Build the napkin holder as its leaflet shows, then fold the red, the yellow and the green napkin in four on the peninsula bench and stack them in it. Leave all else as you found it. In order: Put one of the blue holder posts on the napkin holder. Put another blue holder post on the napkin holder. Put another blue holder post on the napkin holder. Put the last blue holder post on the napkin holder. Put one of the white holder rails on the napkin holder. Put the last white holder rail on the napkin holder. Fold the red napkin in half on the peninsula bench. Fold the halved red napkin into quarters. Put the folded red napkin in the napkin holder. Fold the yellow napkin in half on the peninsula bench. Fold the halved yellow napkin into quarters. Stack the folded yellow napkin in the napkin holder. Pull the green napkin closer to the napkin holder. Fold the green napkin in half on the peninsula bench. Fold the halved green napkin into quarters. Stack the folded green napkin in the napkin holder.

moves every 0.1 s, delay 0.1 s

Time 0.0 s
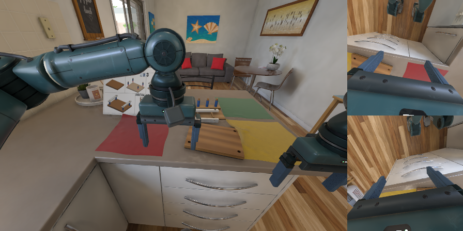C532 R575570293500600501401500510110e625503238 L497555310500600500400500509110e423515311 E505532

hold
E491500
E467500
E434500
E400501
E375501
E363501
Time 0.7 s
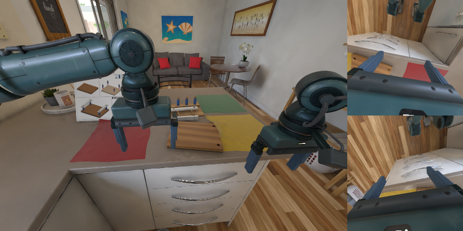C532 R554570312500600501402500482110e617503273 L474555306500600500402500481110e403515287 E489532

E366501
E384500
E416500
hold
hold
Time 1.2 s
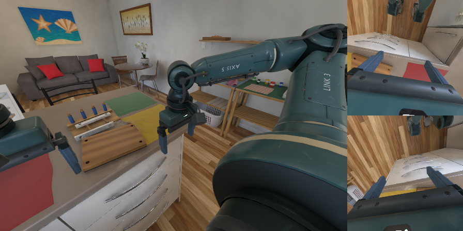C533 R496570329500600501430500428110e570503333 L434555278500600500431500428110e387515221 E453533

hold
hold
hold
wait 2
B501500502
B503500511
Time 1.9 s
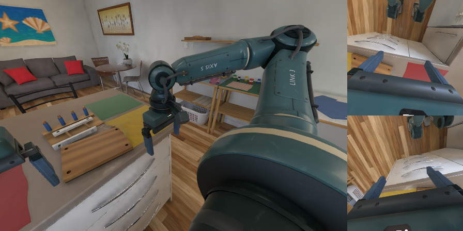C533 R492570328500600501434500425110e565503336 L432555275500600500434500425110e388515216 E451533

B507500525
B511500539
B516500552
B519500562
B521500570
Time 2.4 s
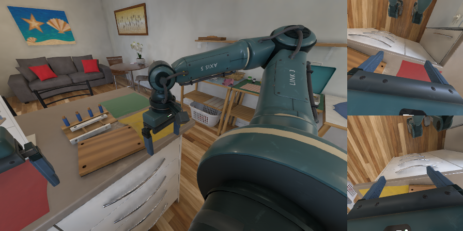C533 R492570328499600501434500425110e562503339 L432555275500600500434500425110e387515214 E451533

B521501574
B522501576
B521501574
B520501568
B517500560
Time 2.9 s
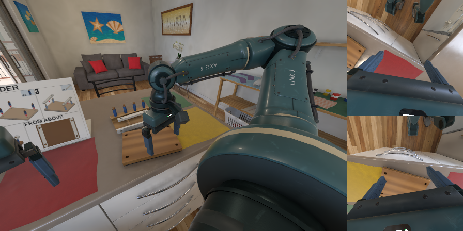C533 R492570328500600501434500425110e562503338 L432555275500600500434500425110e387515213 E451533

B514500549
B511500536
B507500522
hold
hold
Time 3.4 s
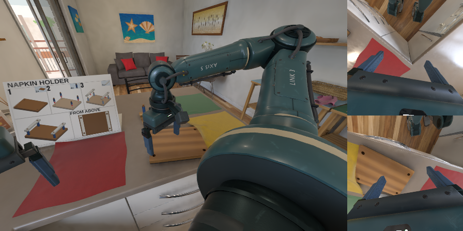C533 R492570328500600501433500425110e566503336 L432555275500600500434501425110e388515216 E451533

hold
hold
hold
hold
R500499501
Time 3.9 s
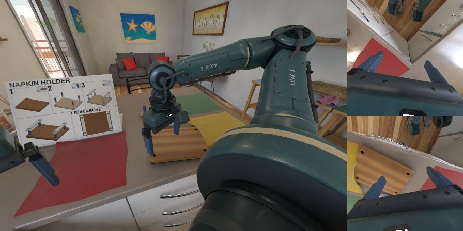C533 R492570328500600501434500425110e566503336 L432555275500600500434500425110e388515216 E451533

R500499504500502501500
R500498509501503502500
R501496513501505502500e507502497
R501495517501506503500e509502496
R501494520501507504500e511504496
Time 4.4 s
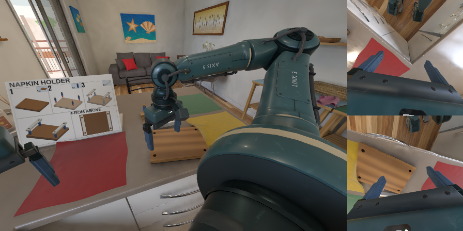C533 R492568334496600502429499430110e569504335 L432555275500600500434500425110e388515216 E451533

R503494524502509505500e513507496
R504493528502510505500e514509496
R506493531501511506500e513512496
R507494532501511506500e515513496
R509494534501512506500e515514496
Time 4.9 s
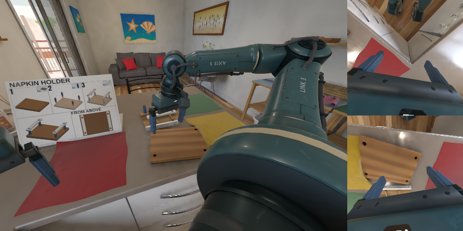C533 R495565349487599506418492444110e576510333 L432555275500600500434500425110e388515216 E451533

R511496536501513506500e514517497
R512498537500513507500e514520497
R513500537500513507500
R514503536499513506500
R514506535499512506500e507523501
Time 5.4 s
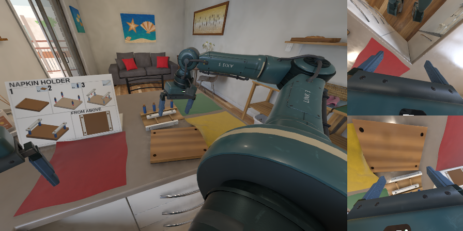C533 R502564368476597509408481465110e583520332 L432554275500600500434500425110e388515216 E451533

R512509534498511506500e505527503
R510512533498510505500e500527506
R508515532498510504500e496525508
R504516530498509503500e493523509
R501517528497507502500
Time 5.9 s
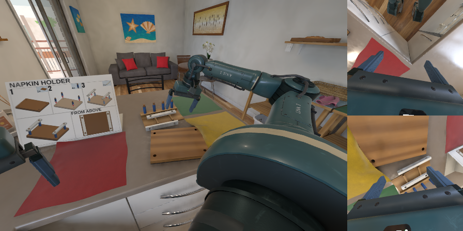C533 R507571385469595510406471483110e582534335 L432555275500600500434500425110e388515216 E451533

R499518526498506501500
R496517525499506500500e485515511 Le500501500
R493515523499505499500e482512513
R490511524500504498500e479508515
R490510523500503496500e478505514
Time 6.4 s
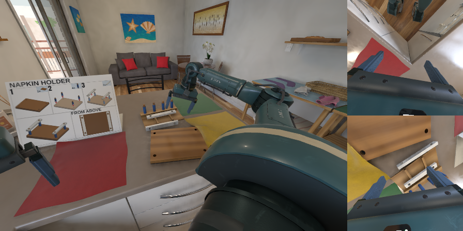C533 R504579398470595509405471493110e573542342 L432555275500600500434500425110e388515216 E451533

R490505522502502495500e479500512
R490501521503502495500e478497512
R491498521504502495500e479494511
R493494521504502494500e480491510
R495490520505502494500e480490509
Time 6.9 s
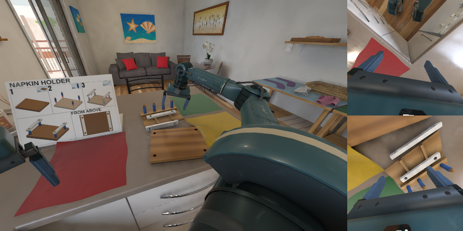C533 R500579409480597515402480496110e562540348 L432555275500600500434500425110e388515216 E451533

R497487520505502494500e482488507 Le500499499
R498485519506502494500e482486506
R499482518506503494500e484485504
R501481516506503494500e486485503
R503481515506503495500e489486502
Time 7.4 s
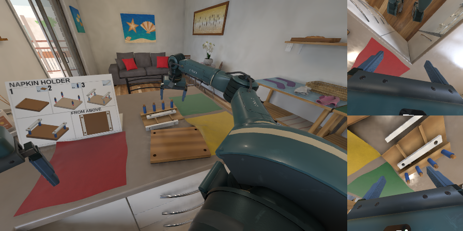C533 R499570419492597525400492499110e553532350 L432554275500600500434500425110e388514216 E451533

R504481514506502495500e491487501
R504482512505502496500e493488500
R504485509504502497500e495491500
R504487507503502497500e496492499
R503490506503502498500e496493500
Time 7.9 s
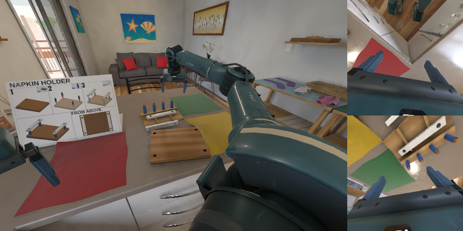C533 R501562424500595533400499502110e549527351 L432555275500600500434500425110e388515216 E451533

R502493504502501499500
hold
hold
hold
R497511508500500499460
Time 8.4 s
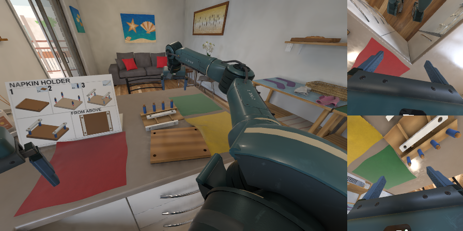C533 R502560425501594534400500503110e548526351 L432555275500600500434500425110e388515216 E451533

R494524518500500499460
R491536526500500500460
R490540529500500500460
R491533525500500500460
R493522517501500500461
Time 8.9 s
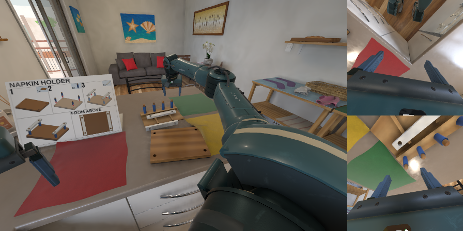C533 R498576437502594534400501503070e532531353 L432555275500600500434500425110e388515216 E451533

R497510509
R500503503
R500500500500500500500
R500500500
hold
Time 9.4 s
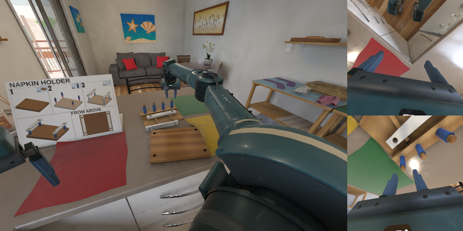C533 R497579440502594534400501504040e528532353 L432555275500600500434500425110e388515216 E451533

hold
R501508500500500500486
R501518500
R502525500
R502527500
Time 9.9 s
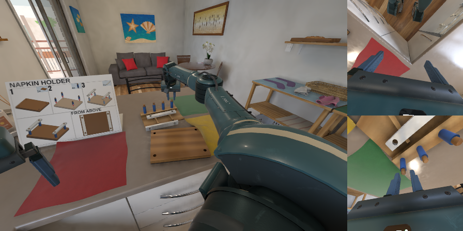C533 R497585440502594534400501503026e529535353 L432555275500600500434500425110e388515216 E451533

R502523500
R501517500
R500509500
R500503500
hold
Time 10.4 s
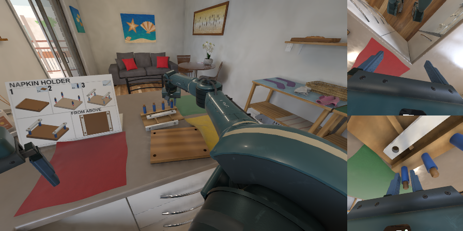C533 R498593440502594534400501503026e530538353 L432555275500600500434500425110e388515216 E451533

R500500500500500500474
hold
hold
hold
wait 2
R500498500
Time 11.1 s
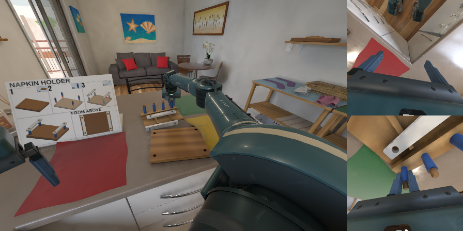C533 R498593440502594534400501504016e530538353 L432555275500600500434500425110e388515216 E451533

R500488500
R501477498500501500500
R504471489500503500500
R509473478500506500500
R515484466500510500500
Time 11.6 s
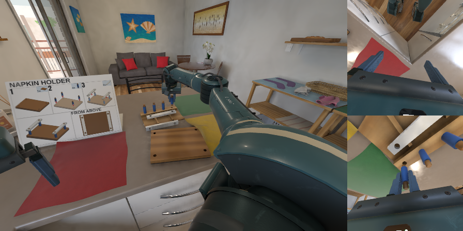C533 R500582435503594535400501508018e538533353 L432555275500600500434500425110e388515216 E451533

R518495457499513500500
R520500452499514500500
R521500450500515500500
R521500448500516500500
R521501448499516500500
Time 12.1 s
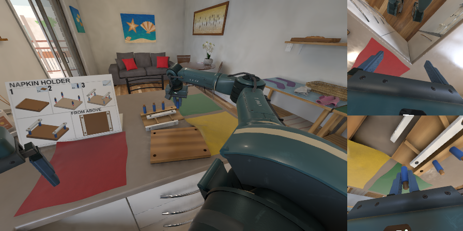C533 R509581411512594533406500533016e563534347 L432555275500600500434500425110e388515216 E451533

R521501448499515500500
R521501448499515500500
R521500448499516500500
R521501448499516500500
R521501447499516500500
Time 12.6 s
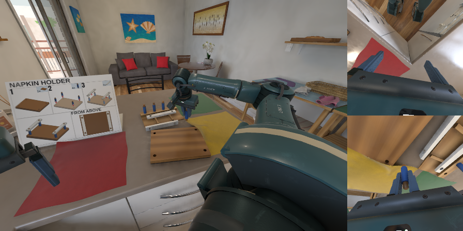C533 R520581383520594529418500557016e578537339 L432555275500600500434500425110e388515216 E451533

R521501447499516500500
R521501447499515500500
R520501448499515500500
R520501449499516500500
R519502452499516499500
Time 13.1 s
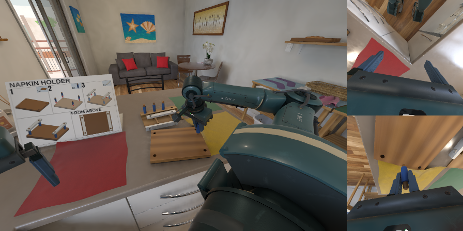C533 R530582356526594523437499578016e589540329 L432555275500600500434500425110e388515216 E451533

R514508465499512499500e511506488
R508514480
R503513492
R500508498
hold
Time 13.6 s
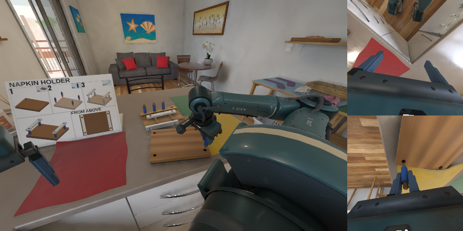C533 R534586345530594519446500584016e592541325 L432554275500600500434500425110e388514216 E451533

hold
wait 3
R501505501
R502510502
R502511502
R501509501
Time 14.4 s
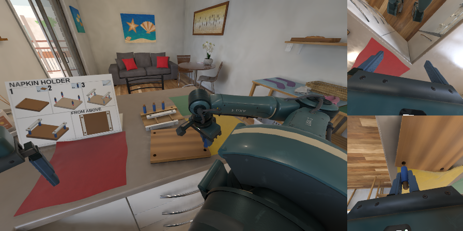C533 R535589346530594519445500584016e593541325 L432554275500600500434500425110e388514216 E451533

R500508500500500501500
R500508500
R500511500
R501514500
R501517500
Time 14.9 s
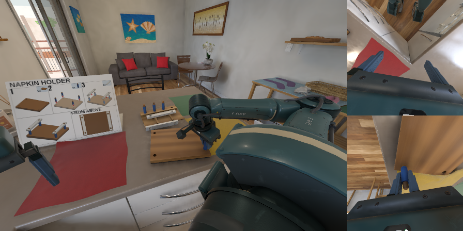C533 R535593346529594519445500584016e593541325 L432554275500600500434501425110e388515216 E451533

R501518500
R501517500
R501515500
R501507500
R501500500
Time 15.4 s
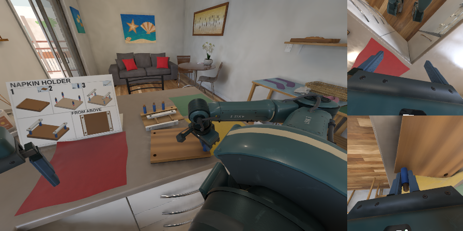C532 R535595347529593520445499584017e593540325 L432555275500600501434501425110e388515216 E451533

R501499500
hold
hold
hold
R500499500500500499521
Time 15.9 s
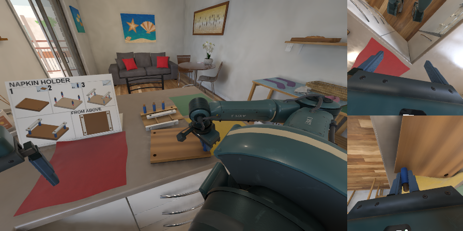C533 R535595346528594519445500584016e593540324 L432554275500600500434500425110e388514216 E451533

R500500500
hold
R500499500
R500488500
R500475501
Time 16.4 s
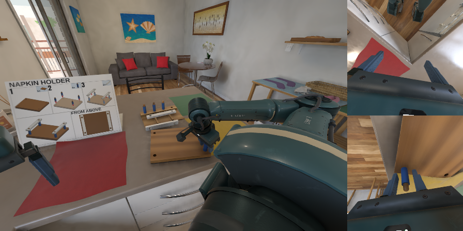C533 R535593346529594519445500584037e593540325 L432554275500600500434500425110e388514216 E451533

R497464506500499500500
R492461514500497500500
R484473528500491500503
R476489540500484500500
R472499547500482500500
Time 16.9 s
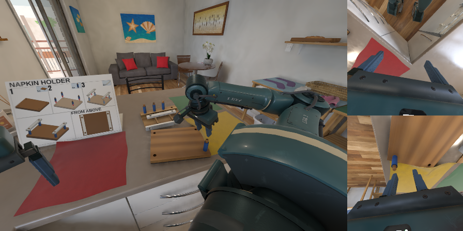C533 R529578357526594522435500576040e587539331 L432554275500600500434500425110e388514216 E451533

R471501549500482500500
R471501549500482500500
R471501549500482500500
R471501549501482500500e474494516
R471501549501482500500e473493515
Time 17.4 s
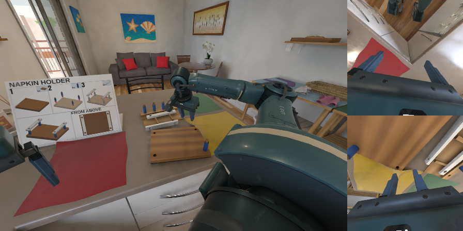C533 R514579382518594529414501552040e574537341 L432555275500600500434500425110e388515216 E451533

R471500549501482501500e471493515
R470500549501481501500e471495514
R470500549501481500500e467494514
R471501549501482500500
R471501549501482501500
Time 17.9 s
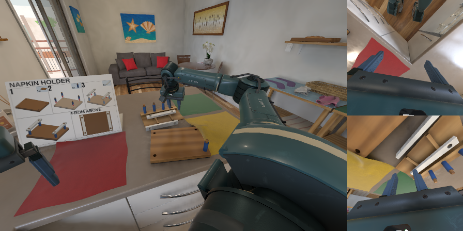C533 R499578408508594533402501521040e557533349 L432555275500600500434500425110e388515216 E451533

R471501548500482501500
R472501546501483500500
R474501543501485500500
R480501534501488500500
R485501524501491500500
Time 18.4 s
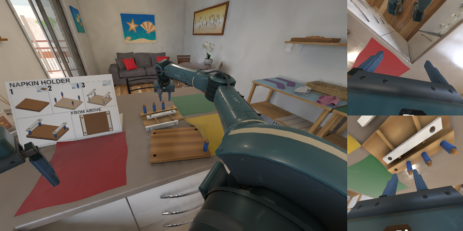C533 R486579430498594533400500494040e533533353 L432555275500600500434500425110e388515216 E451533

R492500514501495500500
R497500506501498500500
hold
hold
hold
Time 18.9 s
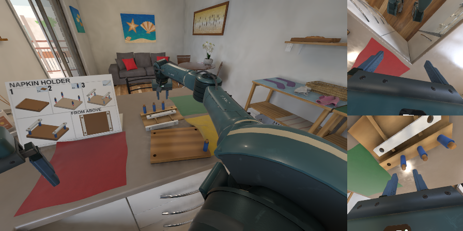C533 R484578434496594534401500489040e527533353 L432555275500600500434500425110e388515216 E451533

R500509500500500500486
R501519500
R501526501
R501528501
R500525501
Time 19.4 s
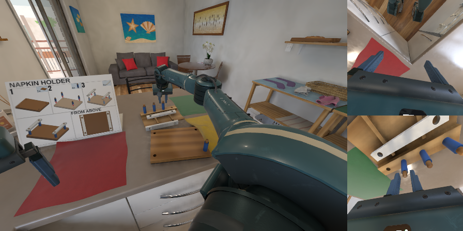C533 R484588434496594534401500489026e528537353 L432555275500600500434500425110e388515216 E451533

R500519500
R500510500
hold
hold
R500500500500500500473
hold
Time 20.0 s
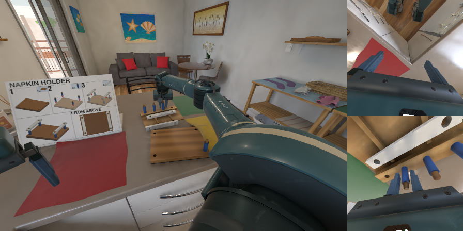C533 R484593434496594534401500489026e528540353 L432555275500600500434500425110e388515216 E451533

hold
hold
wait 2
R500498500
R500487500
R500475498
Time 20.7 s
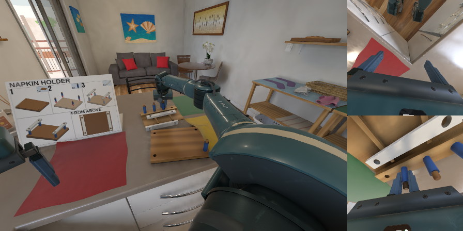C533 R484593434496594534401500489016e528539353 L432555275500600500434500425110e388515216 E451533

R499471485
R499475470500501500500
R500485456
R500495447499501500500
R499500443499501500500
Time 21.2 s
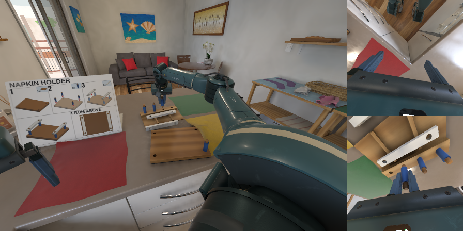C533 R484581420496594535401500490016e544534352 L432555275500600500434500425110e388515216 E451533

R499501442499502500500
R499501442
R499501442499501500500
R499501442499501500500e513498496
R498501442499502500500e509498497
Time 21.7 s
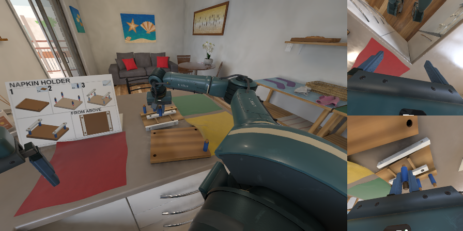C533 R483582390497594535400500492016e556535349 L432555275500600500434500425110e388515216 E451533

R498501442e505497498
R499502442499502500500
R499501442
R499501442
R499502442499501499500
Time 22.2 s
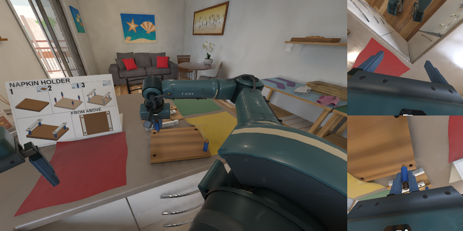C533 R482582360498594535400500495016e557534349 L432555275500600500434500425110e388515216 E451533

R499504446499502499500
R499510461
R499515478
R499513491
R499507497
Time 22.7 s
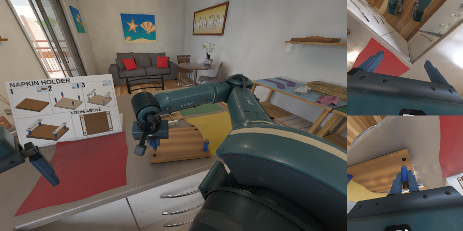C533 R481586340499594534400501496016e550534351 L432555275500600500434500425110e388515216 E451533

hold
R500501500
hold
hold
hold
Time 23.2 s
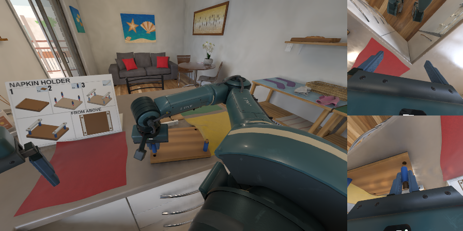C533 R481587340499594534400500496016e550535351 L432555275500600500434500425110e388515216 E451533

R499502501
R498504501
R498506500
R499507500
R500507500
R500508500
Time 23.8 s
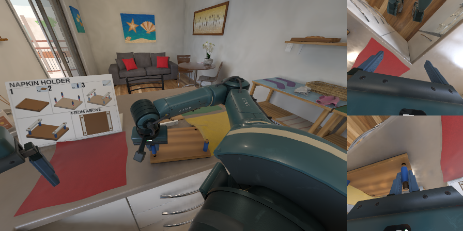C533 R480590340499594534400501496016e549536352 L432555275500600500434500425110e388515216 E451533

R500510500
R500513499
R500516499
R500518499
hold
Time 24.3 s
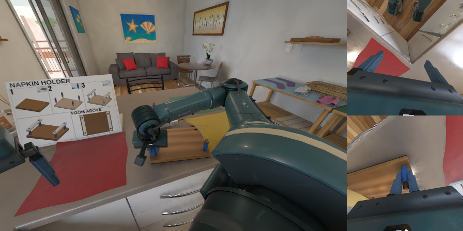C533 R480594341499593536400500497016e549538352 L432555275500600500434500425110e387515216 E451533

hold
R500506499
R500500499
R500498499
hold
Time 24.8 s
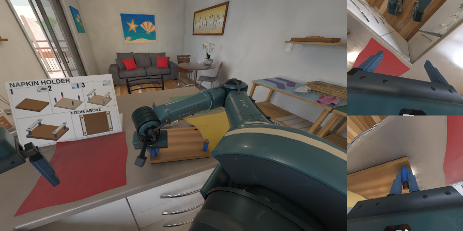C533 R480594340499594535400501496016e549537351 L432555275500600500434500425110e388515215 E451533

hold
hold
R500500499500500501522
Re500497499
R500501499
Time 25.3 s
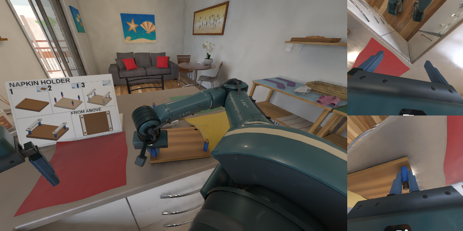C533 R480594340499594535400500496024e549537351 L432554275500600500434500425110e388514216 E451533

R499499500
R500488501
R500474502
R499464507
R498461517500499499500
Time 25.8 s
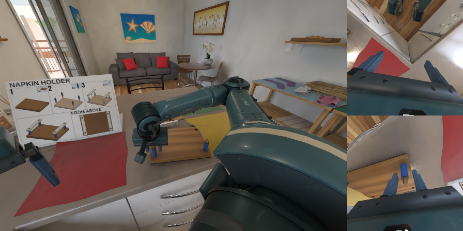C533 R480587341498594534400500496038e550534351 L432555275500600500434500425110e388515216 E451533

R496473533500498499500
R494490547500497500500
R493500554500496500500
R493501555501495500500
R493501555501496500500
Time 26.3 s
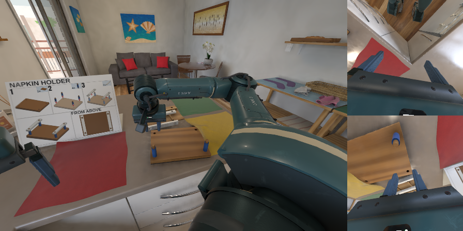C533 R478578362497594534400500491038e553533350 L432555275500600500434500425110e388515216 E451533

R493501556501496500500e496498501
R493501555500496500500
R492501555501496501500
R492502555501496501500
R493502555501496500500
